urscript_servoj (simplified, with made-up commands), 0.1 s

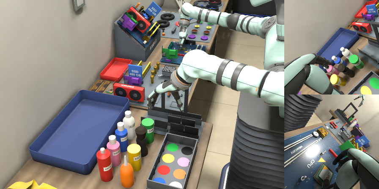R joints 59 63 -24 53 143 -121 -50, 563 -423 28, 0 0 -100, 2 100 0, 26, tips 13 12 91, 13 66 92, 6 37 62. L joints 70 128 -47 123 -90 67 -173, 424 407 234, -6 0 -100, -100 -1 6, 81, tips 13 10 103, 18 -89 104, 3 -90 105. Torso joints 158. Base. Camera 216 1151 841, 30 -76 -58, -94 -34 -4
right: servoj([1.0288, 1.0917, -0.4168, 0.9186, 2.5004, -2.1050, -0.8668])
right: rq_move(172)
right: set_thumb([0.013, 0.012, 0.091])
right: set_index([0.013, 0.066, 0.092])
right: set_middle([0.006, 0.037, 0.062])
left: servoj([1.2278, 2.2398, -0.8189, 2.1437, -1.5764, 1.1608, -3.0134])
left: rq_move(0)
left: set_thumb([0.013, 0.010, 0.103])
left: set_index([0.018, -0.089, 0.104])
left: set_middle([0.003, -0.090, 0.105])
set_torso([0.158])
set_base([0.000, 0.000, 0.0000])

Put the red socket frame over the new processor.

right: servoj([1.0356, 1.1065, -0.4190, 0.9372, 2.5204, -2.1161, -0.8414])
right: rq_move(165)
right: set_thumb([0.013, 0.010, 0.091])
right: set_index([0.013, 0.069, 0.092])
right: set_middle([0.006, 0.037, 0.061])
left: servoj([1.2284, 2.2410, -0.8199, 2.1442, -1.5752, 1.1599, -3.0139])
set_base([0.000, 0.000, -0.0002])
